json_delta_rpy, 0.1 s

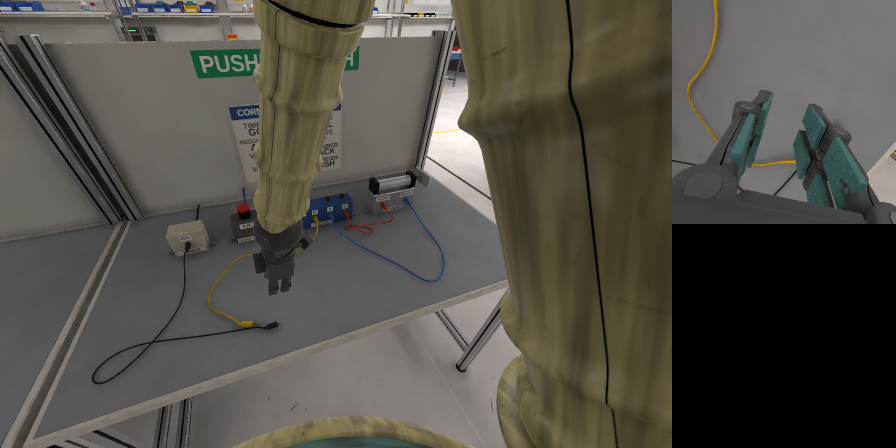R 563 19 922, 30 13 -95, -94 -11 -31, 34. Base. Camera 132 -21 1428, 75 -20 -63, -25 -97 0

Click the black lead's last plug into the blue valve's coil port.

{"arm": {"position": {"x": -15.5, "y": 10.5, "z": -5.2}, "rotation": {"roll": -1.9, "pitch": 5.0, "yaw": -4.9}}}
